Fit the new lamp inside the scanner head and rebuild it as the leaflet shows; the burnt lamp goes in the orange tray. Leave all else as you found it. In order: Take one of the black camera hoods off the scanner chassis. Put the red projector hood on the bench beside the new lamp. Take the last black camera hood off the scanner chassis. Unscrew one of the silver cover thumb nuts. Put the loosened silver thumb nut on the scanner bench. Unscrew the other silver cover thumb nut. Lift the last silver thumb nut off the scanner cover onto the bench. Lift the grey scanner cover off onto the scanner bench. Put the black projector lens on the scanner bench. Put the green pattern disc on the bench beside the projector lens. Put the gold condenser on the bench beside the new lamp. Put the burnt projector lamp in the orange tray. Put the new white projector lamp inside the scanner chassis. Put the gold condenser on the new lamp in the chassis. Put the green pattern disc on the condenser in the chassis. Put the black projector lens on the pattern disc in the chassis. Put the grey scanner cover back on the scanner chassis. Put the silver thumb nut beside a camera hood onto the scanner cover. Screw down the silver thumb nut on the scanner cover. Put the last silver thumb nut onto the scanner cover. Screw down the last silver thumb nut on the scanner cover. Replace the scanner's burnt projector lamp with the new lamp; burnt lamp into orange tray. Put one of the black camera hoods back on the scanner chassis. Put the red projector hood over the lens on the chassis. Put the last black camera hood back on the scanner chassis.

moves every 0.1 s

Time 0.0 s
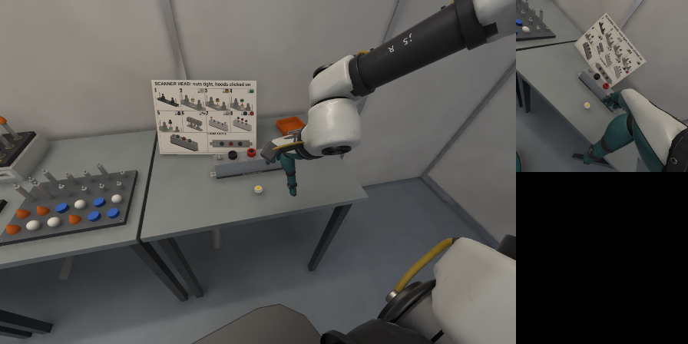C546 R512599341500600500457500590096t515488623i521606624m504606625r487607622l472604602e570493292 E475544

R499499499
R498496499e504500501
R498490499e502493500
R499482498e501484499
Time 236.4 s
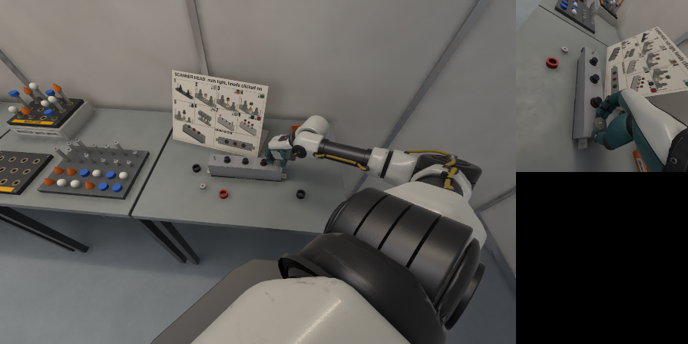C553 R514658379501600501414500550028t515525624i524568625m507568626r490541565l479539559e586589308 E459553

R500498501499469500500
R499498500499468500500
R499498499500466500500
R500498499500460500500
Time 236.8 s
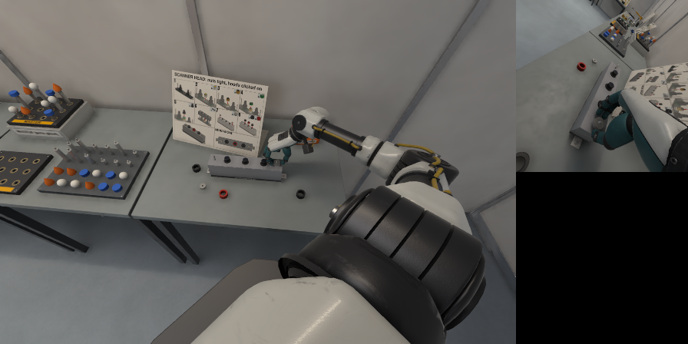C553 R514658379501600501400501505028t515525624i524568625m507568626r490540566l479539559e579592313 E459553

R500498499499454500500
R499499499499450500500
R499499499500449499500
R499500499500458499500
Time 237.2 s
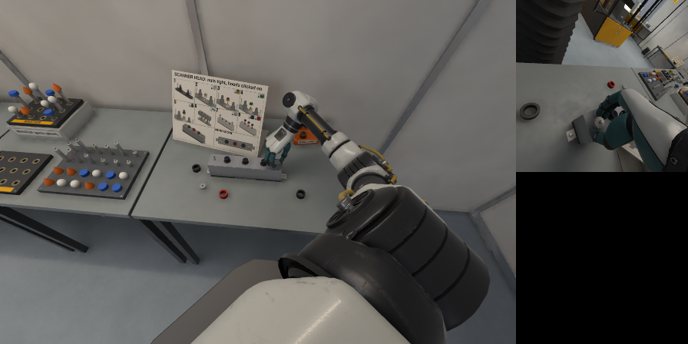C553 R514658379499600501421500438028t515525624i524568625m507568626r490540566l479539559e558603320 E459553

R499501498499471499500
R500501498499484499500
hold
hold
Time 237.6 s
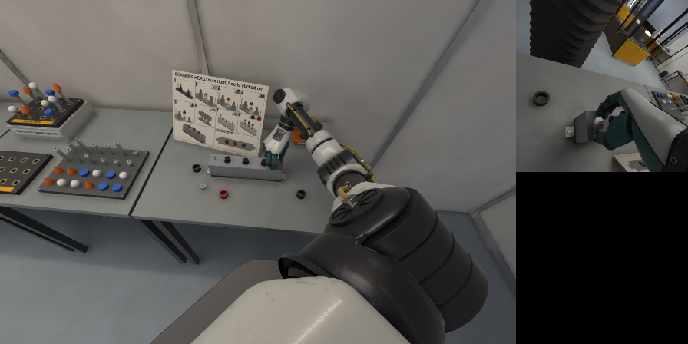C553 R514659379499600500435499424028t515525624i524568625m507568626r490540566l479539559e547605324 E459553

hold
hold
Rt500505500i500495500m500494500
hold
Rt500505500i500495500m500494500
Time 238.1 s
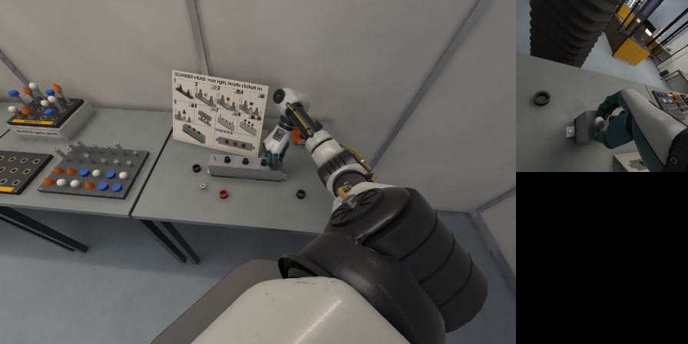C553 R514659379500600500435500424021t515528625i524564625m507564626r490540566l479539559e547605324 E459553

Rt500500499i500495500m500494500
Ri500497500m500499499
Rt500507498i500498499m499496498
Rt501515497i499496498m499494497r500500497l500500498
Rt502518496i499494498m500492497
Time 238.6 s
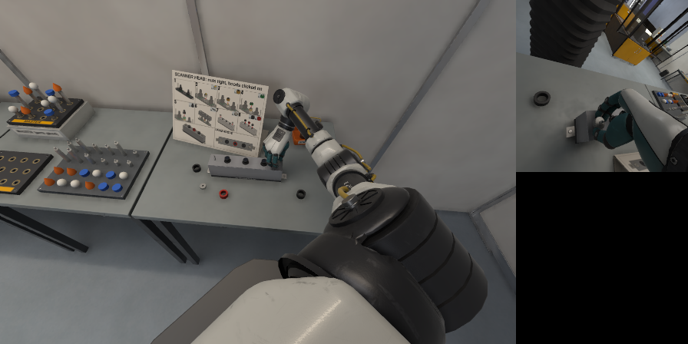C553 R514659379500600500435500424018t515529624i524562625m506562626r490540564l479539558e547605324 E459553

R500498499500506499500t502516496r500500497l501500497
R500499499501526499500i499493498r500500497
R500499498501544500500m499491496l501500498
R501498498501551501500t501515495r500500497l500500498
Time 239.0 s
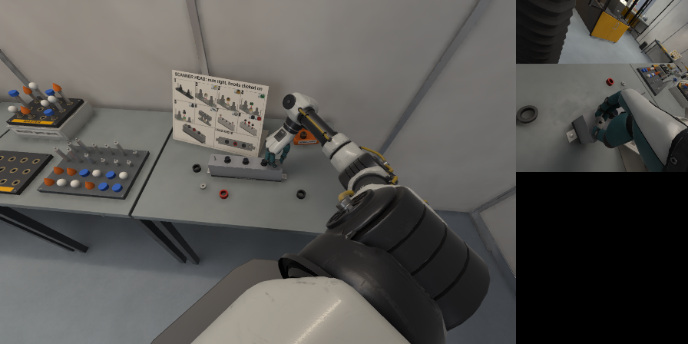C553 R514659379501600500409501458017t515530624i524562625m506562626r490540561l479539555e559603320 E459553

R501498498501550501500t501517495i498492497l500500498
R499498498500546501500m500490496r500501497l500500498
R499498498500540501500l500501498
R499499499501536500500r500501498l500501498
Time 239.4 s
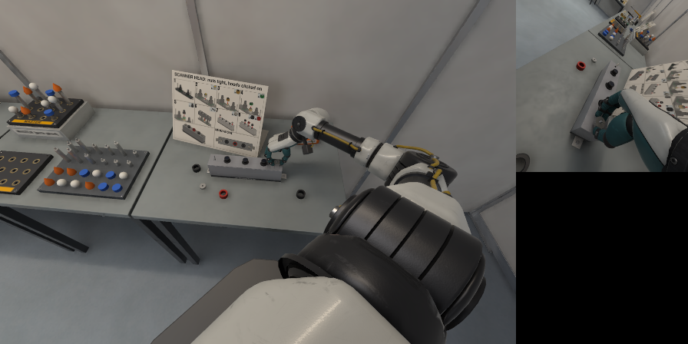C553 R514659379501600500402501520017t515530624i524562625m507562626r490541558l479540553e579593312 E459553

R499499499501534500500
R499498498501533501500r499501498l500501499
R498498498501533501500
R498498499501534500500
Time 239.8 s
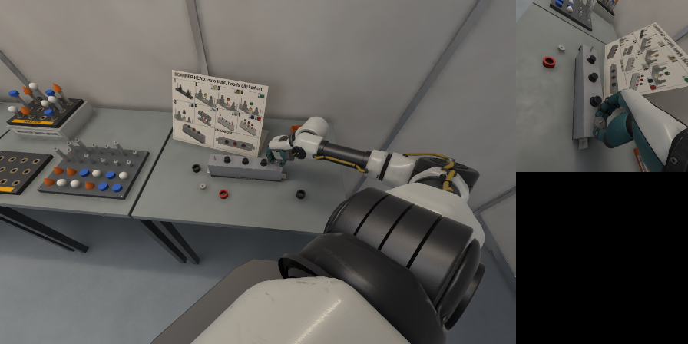C553 R514659379500600500422500563017t514530624i524562625m507562626r490542556l478541551e585591307 E459553

R498498499500535500500
R498498499501536500500
R499499499501542500500
R499498499501551500500
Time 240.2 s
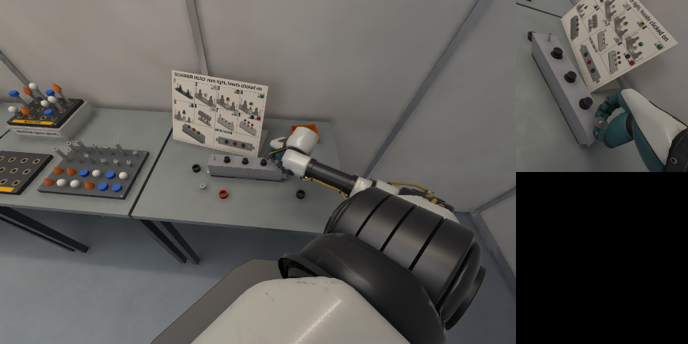C553 R514659379499600500468500595017t515530624i524562625m507562626r490542556l478541551e579605298 E459553

R499498499501556500500t503516495r500501500l500501499
R499498499500557499500
R499498499500558499500
R499498499500558499500
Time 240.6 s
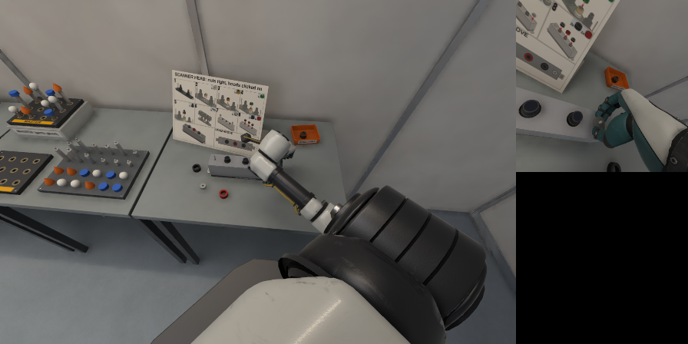C553 R514659379499600500548500588017t516530624i524562625m507562626r490543556l478542551e552626292 E459553

R499498499500558499500
R499498499500557499500
R498498499500541499500
R498497499500519499500
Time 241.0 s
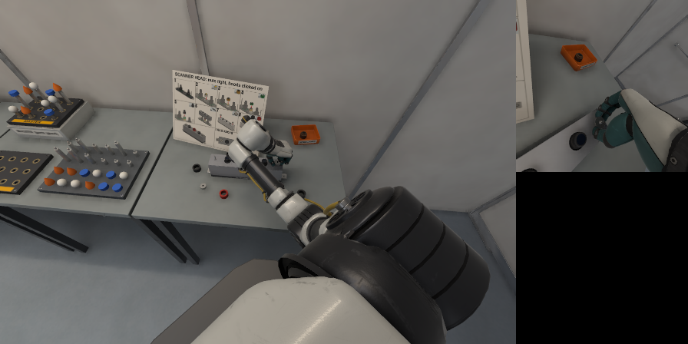C553 R514659379500600501592500539017t515530624i524562625m507562626r490543556l478542551e530628299 E459553

R499497498
hold
hold
hold
Rt501513496i499494498m499492496
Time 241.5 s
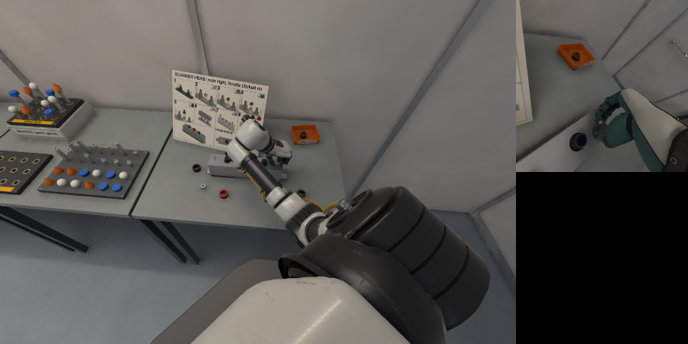C553 R514659379500600500592500538017t516530624i524562625m507562626r490543556l478542551e528627299 E459553

R498497499t501512497i499494499m499493497
Rt501513496m499492496
Rt501514496i499492498m500491496
Rt501516495i498491497m500490495
hold
R499497499t500510497i499494498m500493497
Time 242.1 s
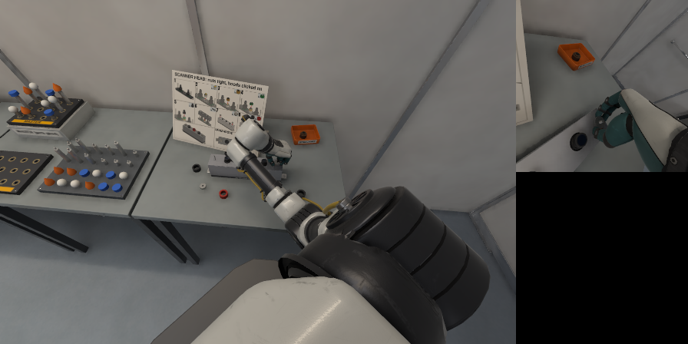C553 R514659379500600500592500538017t516530624i523563625m506562625r490543556l478542551e528627299 E459553

R499495499500497500500t500502500i500499500m500498500
R499494499500489500500t500498500i501502500m500502500
R499495499500470500500t500496500i500503500m500503500
R500497499500454500500t500495500i500504500m500504500
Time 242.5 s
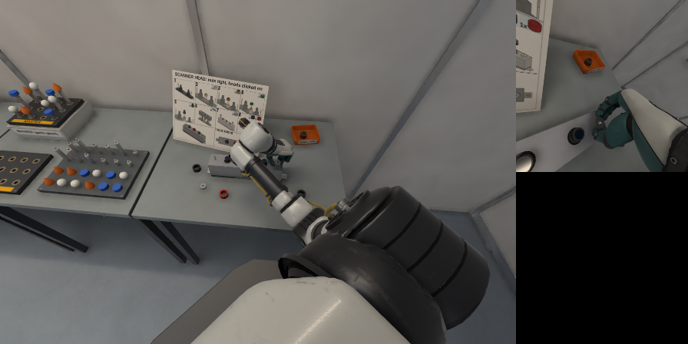C553 R514658379500600500577500563024t516527624i524566626m507566626r490543556l478542551e533628297 E459553

R500498499500447500500t500497500m500502500
R500498499500446500500t500499500i500503500m500503499r500499501l500499501
R500499499500446500500i500501500m500502499r500497503
R499499499500446500500m500501499r500498506l501498505
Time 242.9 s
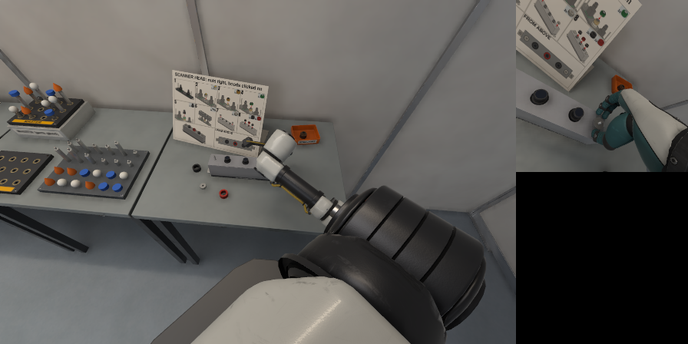C553 R514658380501600500510500599029t516525624i524569626m507569625r490540558l478541552e558624292 E459553

R498499499499446500500r500499506l501499503
R498499499499447501500l501499506
R499498499499452501500r500500502
R500498499499459501500r500500502l500499504
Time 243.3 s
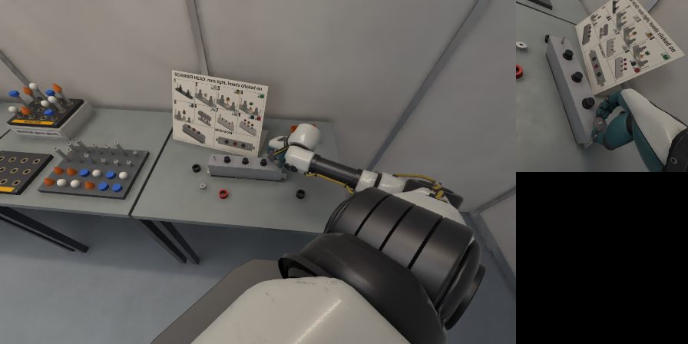C553 R513658379501600500441500581028t516525624i524569626m507569625r490540564l479539558e582601301 E459553

R499499500499463501500r500500502
R500499501500466501500r500500502
R500498501500468500500
R501498501499469500500l501500500
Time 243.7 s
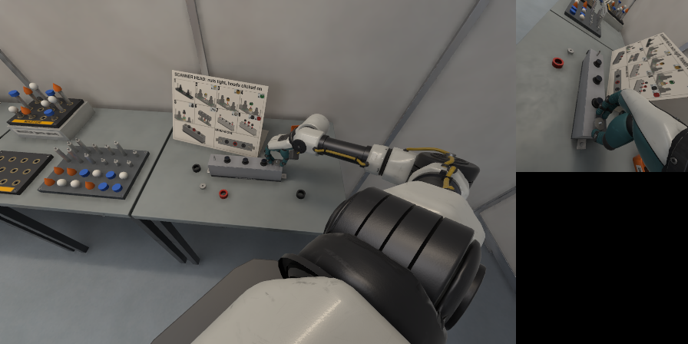C553 R514658379501600501410500543028t516525624i524569626m507569625r490540566l478539560e585589309 E459553

R500498500499468500500
R500498500499467500500
R499498499500462500500
R499498499500456500500
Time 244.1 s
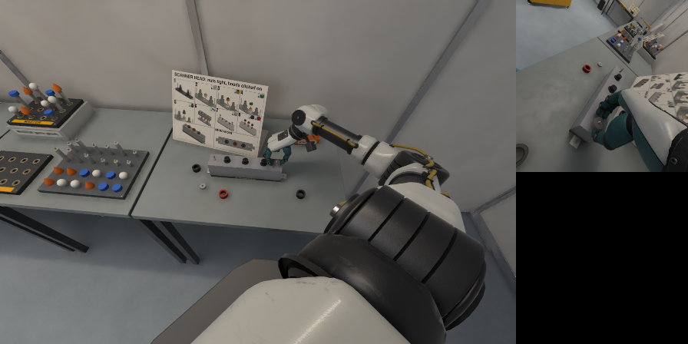C553 R514658379500600501400500493028t516525624i524569626m506568625r490540566l479539560e577594314 E459553

R499499499499452500500
R499499499499449499500
R499499498499454499500
R499501498499466499500
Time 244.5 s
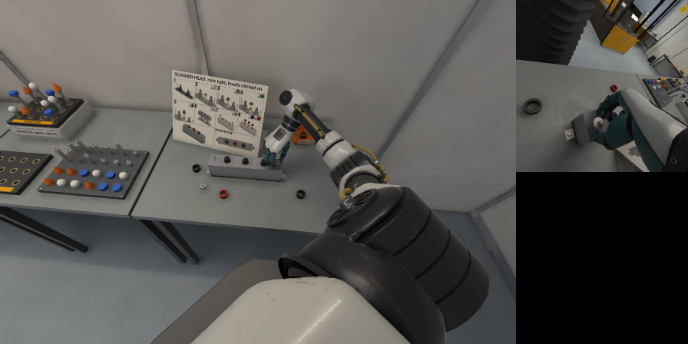C553 R513658379499600500426499433028t516525624i524569626m507569625r490540566l479539560e554604322 E459553

R500502498500480499500
R501500498500491499500
hold
hold
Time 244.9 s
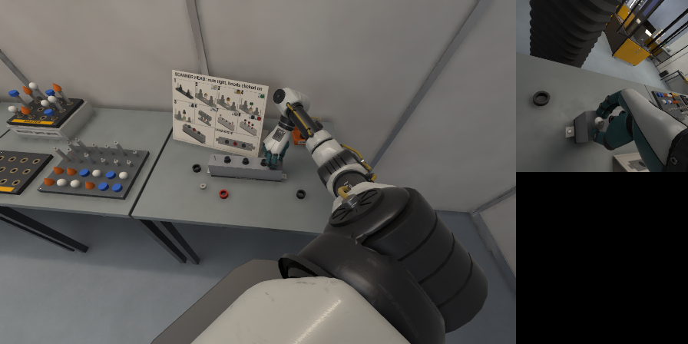C553 R514659379499600500435500424028t516525624i524569626m507569625r490540566l479539560e547605324 E459553

R500499499500500499500
hold
hold
R500498498t499505500i500493499m500496500
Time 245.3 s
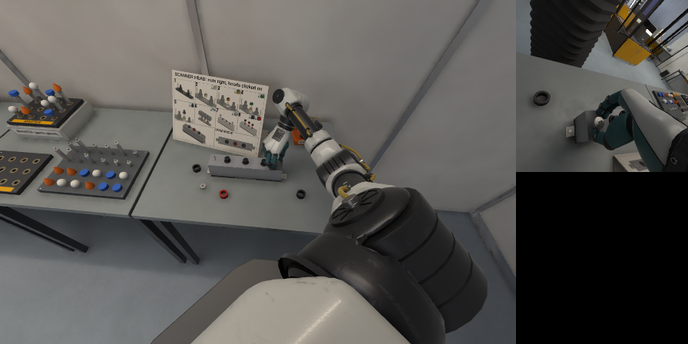C553 R514659379500600500435500424028t516526624i524568626m507569625r490540566l479539560e546605324 E459553

hold
Ri500494500m500496500
Rt500499500i500496500m500496500
Ri499501500m500496500
Rm500496501
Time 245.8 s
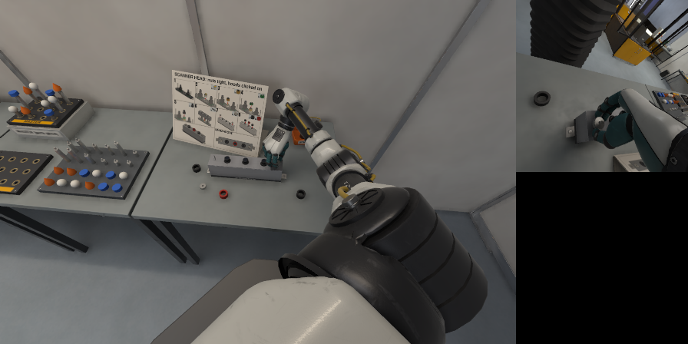C553 R514659379500600500435500424021t514527625i524562626m507563625r490540566l479539560e546605324 E459553

Rt501502500i499498500m499500500
Rt501511497i499493498m500497498r500500499l500500499
Rt502518495i499490497m500494496r500500497l500500497
Rt502519495i499490497m500492497l501500497
